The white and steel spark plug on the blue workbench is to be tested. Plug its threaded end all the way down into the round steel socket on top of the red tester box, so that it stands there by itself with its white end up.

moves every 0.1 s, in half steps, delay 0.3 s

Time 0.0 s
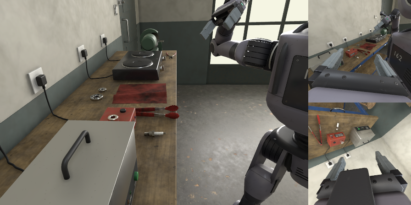C527 R550522431442549435550459424094e580552511 L585523334434507575573531561094e654582280

hold
R485500493502504500500
R460498484508510497500
R439502474514514497500
R424508470516518496500
R422516468516520496500
R428524469514520497500e429452471
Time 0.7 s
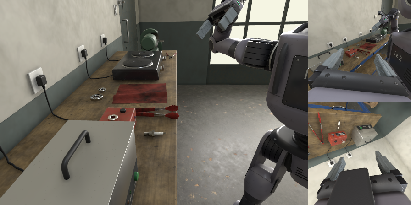C527 R544522428440553440546461420094e578548511 L585523334434507575573531561094e654582280

R435528471514520499500e420466464
R443532476512518499500e430478463
R452538479512516499500e457476472
R456538480512516499500e492450485
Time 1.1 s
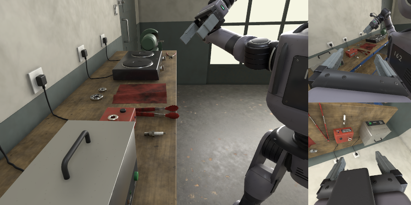C527 R528527421434561456532470410094e565534507 L585523334434507575573531561094e654582280

R456546478512516497500e519420488
R453560475512516497500e519404474
R455572474514516497460
R457584476514518497460
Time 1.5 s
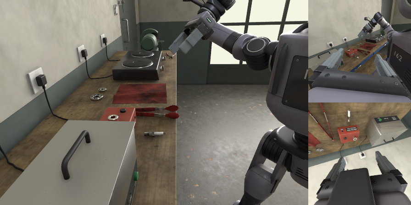C527 R517535417431566470520478405094e556527501 L585523334434507575573531561094e654582280

R464592478514518497460
R470598481512516497500
R478600486512514497485
R485602491510512497500
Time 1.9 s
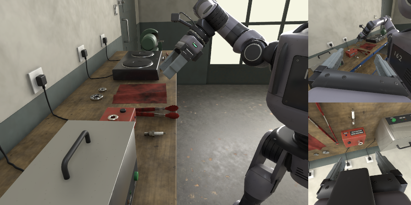C527 R507552411430570487506488401083e555508492 L585523334434507575573531561094e654582280

R493600493508510497500
R500592498506508499500
R506578501504506500500e460512440
R508562503502504498500
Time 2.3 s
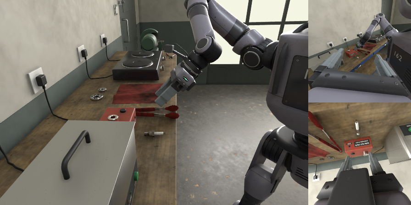C527 R502574408431572501496497400054e543501474 L585523334434507575573531561094e654582280

R508544503502502498500
R504522504
hold
hold
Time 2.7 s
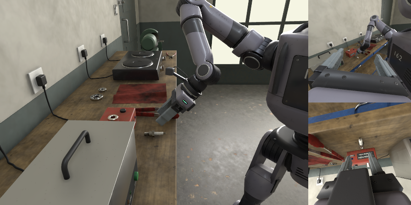C527 R503590408432573506491500400052e534503461 L585523334434507575573531561094e654582280

hold
R499516492500498500500
R496532484500498500482
R492540483500496500500
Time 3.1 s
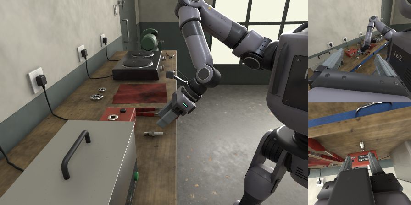C527 R504591408432573506491500400052e533505459 L585523334434507575573531561094e654582280

R491538487
R491532495500498500500
R494526499
hold
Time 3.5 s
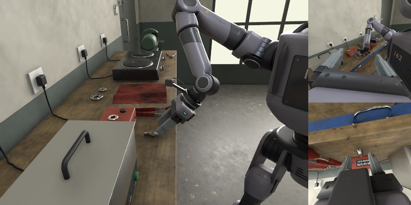C527 R502599405431573505493500400036e528509453 L585523334434507575573531561094e654582280

R498504500
hold
R500500500500500500466
hold
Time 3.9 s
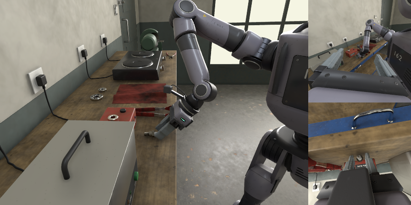C527 R501602405431573504494500400034e527511452 L585523334434507575573531561094e654582280

hold
hold
hold
hold
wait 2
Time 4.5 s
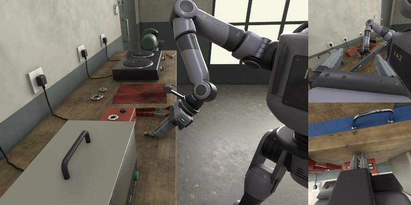C527 R501602405431573504494500400009e527511452 L585523334434507575573531561094e654582280

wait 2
R500478500496504498500
R500458500489508495500e522476536
R500448500483514490500
R498448500478518486500
R496450498474520485500
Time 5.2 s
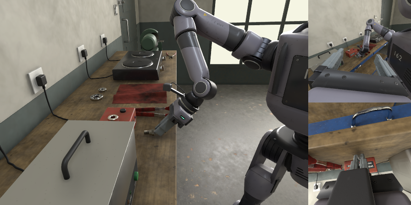C527 R501598405433574503491496400008e529509456 L585523334434507575573531561094e654582280

R494452499474522485500
R492454499474522485500
R490458499474522487500
R486462499474522487500
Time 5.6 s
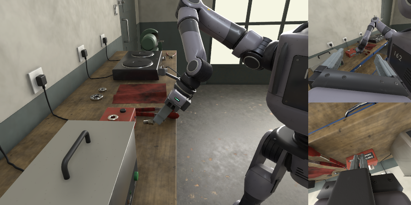C527 R501587405442581498475480405008e535508469 L585523334434507575573531561094e654582280

R484464500474522485500
R482466500474522485500
R482470498474522485500
R480474498474522485500
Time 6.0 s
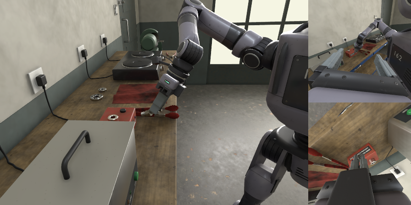C527 R498579405450586492459468414008e538511477 L585523334434507575573531561094e654582280

R478474500474522485500
R476476500474522485500
R474480499474522487500
R474482499474522487500
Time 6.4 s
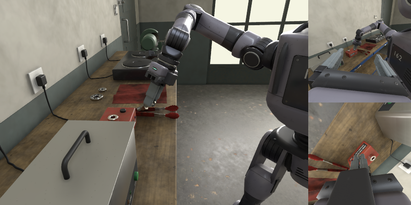C527 R494573405459589482442459430008e539516482 L585523334434507575573531561094e654582280

R472484501474522485500
R470486501472522485500
R470488501472522485500
R470490499474520485500
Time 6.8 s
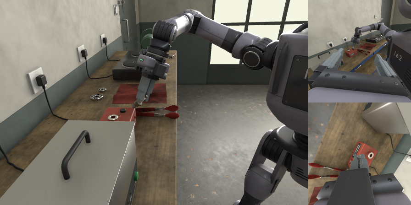C527 R489568405465589470427454450008e540520485 L585523334434507575573531561094e654582280

R470492499474520485500
R470494499474522487500
R470494501474522485500
R472496501472522485500
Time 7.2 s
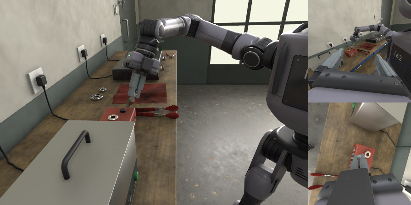C527 R482566405470586458415456472008e539525487 L585523334434507575573531561094e654582280

R472498501472522485500
R472500501474522485500
R472500499474522485500
R476502498474522485500
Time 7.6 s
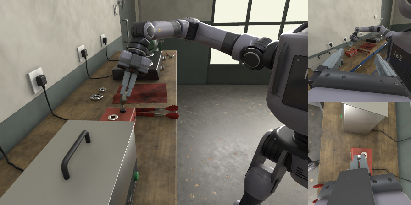C527 R476565405472579446407463495008e539528488 L585523334434507575573531561094e654582280

R478504500474522485500
R480506500472522485500
R482508500472522485500
R486510499476520486500
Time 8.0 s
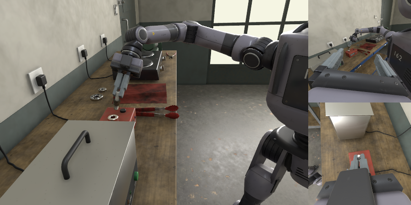C527 R470565405471571436404476517008e539531488 L585523334434507575573531561094e654582280

R490510499479518488500
R494508499483514490500
R498508498485510491500
hold
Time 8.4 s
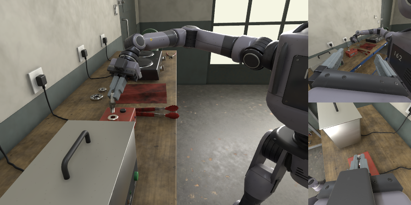C527 R466567405468561428407492535008e539536490 L585523334434507575573531561094e654582280

hold
hold
hold
R500500504500502500500
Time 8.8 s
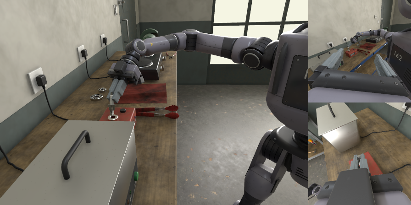C527 R465568404466556425409500541008e540540491 L585523334434507575573531561094e654582280

R503502508
R505504508
R502506504
R502508502
R502510504
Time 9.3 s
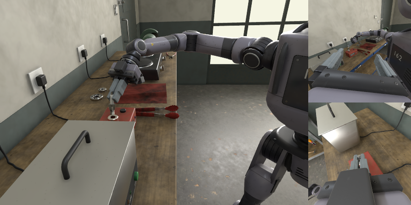C527 R466568405465556425409500542008e541542492 L585523334434507575573531561094e654582280

R502506504502500500500
R500504502504500498500
R500508498510500495500
R497514494515500492500
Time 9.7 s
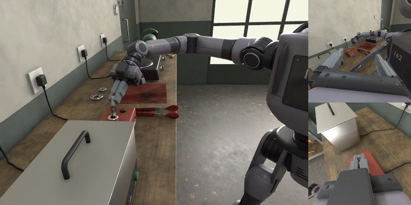C527 R466570406465556425409500542008e541545492 L585523334434507575573531561094e654582280

R497520492519500490500
R495526492521500490500
R495530494521500490500
R498536498519500490500
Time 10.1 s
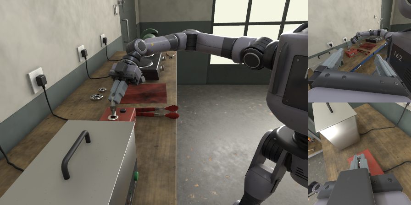C527 R466570405467563429409500542008e539535489 L586522334434507575573531561094e654582280

R498536502
R501538506509500493500
hold
hold
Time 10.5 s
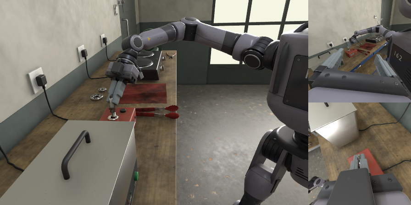C527 R465570403470570436409499542008e537527485 L586523334434507575573531561094e654582280

R501528508502500496500
R501520508494500501500e506530516
R503514510488500503500e513548527
R503508512484500506500
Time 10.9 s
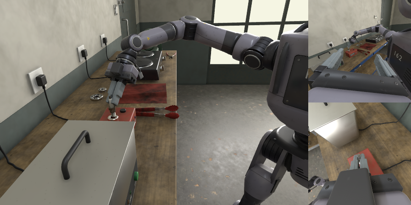C527 R465570403470571436409499542008e536527484 L586523334434507575573531561094e654582280

R505504512483500506500
R505502510484500506500
R503502506
R500502502498500500500
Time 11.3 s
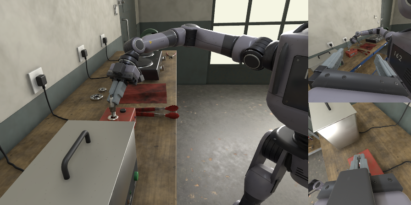C527 R466570405467563429409499542008e539536489 L586523334434507575573531561094e654582280

hold
hold
R502504502
R502506504
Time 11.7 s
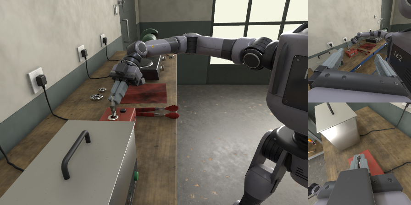C527 R466570406466557425409500542008e541544492 L585523334434507575573531561094e654582280

R502508504
R500510504
R500514502
R500518500504500498500
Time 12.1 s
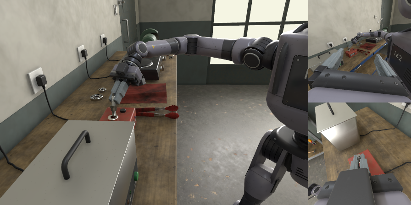C527 R466570406465556425409500542008e542545492 L586523334434507575573531561094e654582280

R498520496512500495500
R495524492519500490500
R495528492523500488500
R495530494523500488500
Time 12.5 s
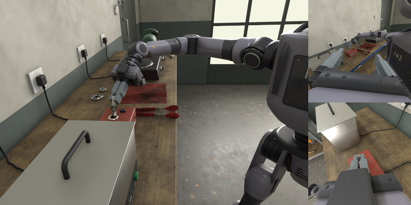C527 R466570406465556425409500542008e542546493 L586522334434507575573531561094e654582280

R496532496523500490500
R496534496521500490500
R498536498
R498538500507500493500
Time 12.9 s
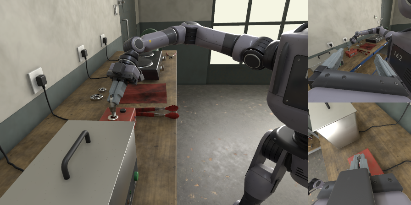C527 R465570404469568434409499541008e537530486 L586522334434507575573531561094e654582280

R500538502
hold
hold
hold
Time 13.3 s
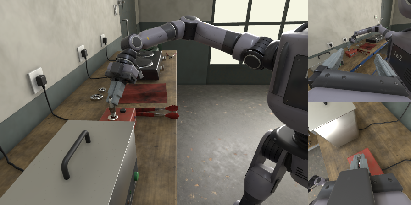C527 R465570403470571437409499542008e536526484 L586522334434507575573531561094e654582280

R503532510500500498500
R506526516496500500500
R506520517494500501500
R505518514494500501500
hold
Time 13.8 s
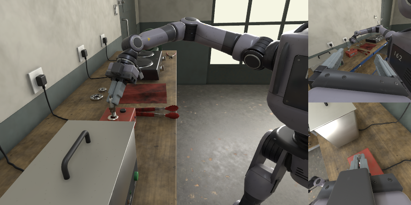C527 R465570404469569435409499542008e537528485 L586523334434507575573531561094e654582280

R501518506502500498500
R500520502
hold
hold
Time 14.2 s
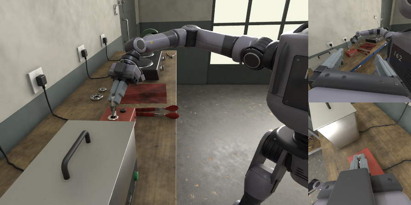C527 R466571406468564431409499542008e539536490 L586522334434507575573531561094e654582280

hold
R500510500
R498500500500500498500
R498496498496500500500
R497494494494500503500
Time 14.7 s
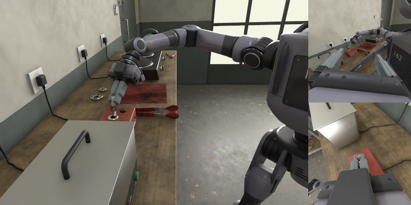C527 R466570406468564431409499542008e539536490 L586522334434507575573531561094e654582280

R497496492494500505500
R497500492494500503500
R498504496
R500506500
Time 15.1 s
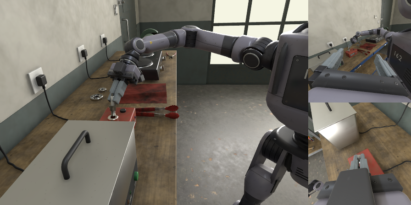C527 R466570405467563429409500542008e539536490 L585523334434507575573531561094e654582280

R502506504
R502504504
R502504504
R502504504
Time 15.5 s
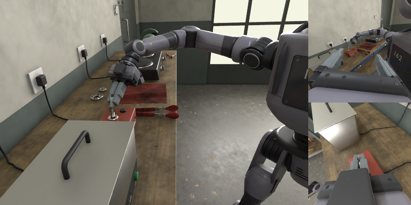C527 R465571405467561428409500542008e539537490 L585523334434507575573531561094e654582280

R500506502502500500500
R500508500504500498500
R498508498508500497500
R498508498508500497500
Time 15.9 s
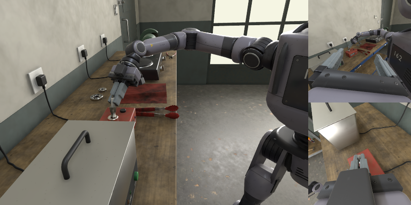C527 R466572405467561428409500542008e540539491 L585523334434507575573531561094e654582280

R500506498506500497500
R500502500
hold
hold
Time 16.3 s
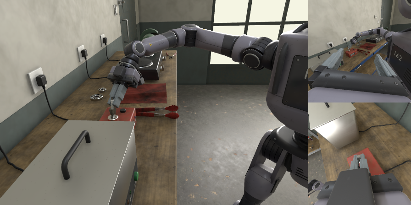C527 R465573405468564430409500542008e539535489 L585523334434507575573531561094e654582280

R498504498508500497500
R498510496515500492500
R497512494517500492500
R497512494516500494500
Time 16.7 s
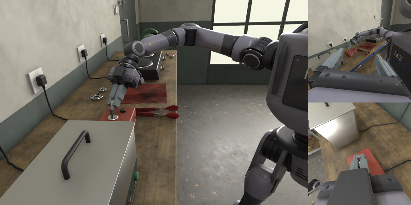C527 R465574404469566432409500542008e538532488 L585523334434507575573531561094e654582280

R498508496510500497500
R500504498
hold
hold
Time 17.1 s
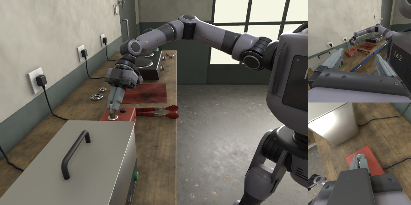C527 R465576403472574439409499542008e536525483 L585523334434507575573531561094e654582280

R500504500500500498532
hold
hold
hold
hold
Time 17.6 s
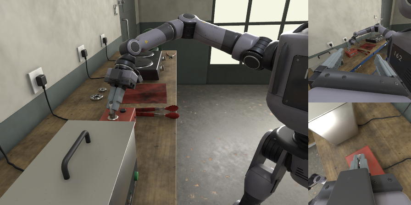C527 R465576403472575440409500542008e535524482 L586523334434507575573531561094e654582280

hold
R503490508
R508472521
R516454535500500500540
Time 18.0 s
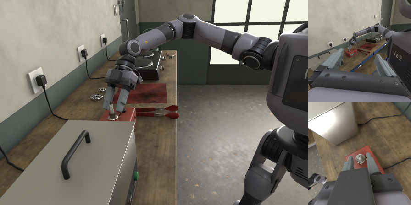C527 R465576403472575440409500542040e535524481 L585523334434507575573531561094e654582280

R520442542500500500540
R523438548500500500540e524544538
R523436550500500500540e519560532
R521440546500500500540e508566519
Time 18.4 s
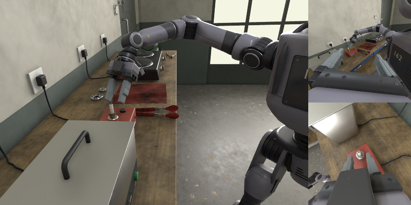C527 R467569409472575440409500542040e538526486 L585523334434507575573531561094e654582280

R518448538502500500521
R513464527
hold
R502498504
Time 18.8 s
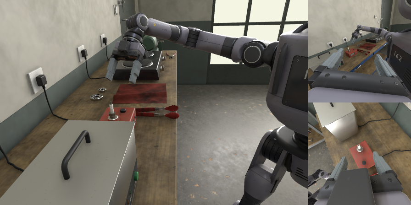C527 R472555419472574439409500542080e542538492 L585522334434507575573531561094e654582280

hold
hold
hold
hold
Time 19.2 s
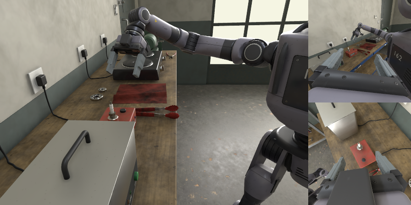C527 R473552421472575440409500542094e541543492 L585523334434507575573531561094e654582280

hold
hold
hold
hold
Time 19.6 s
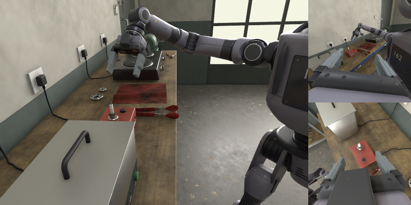C527 R473552421472575440409500542094e541544492 L585523334434507575573531561094e654582280

hold
hold
hold
hold
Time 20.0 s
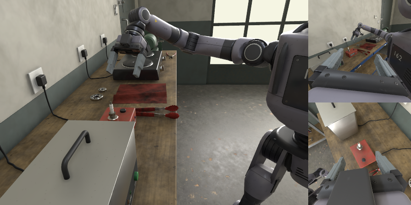C527 R473552421472575440409500542094e541544492 L585523334434507575573531561094e654582280

done
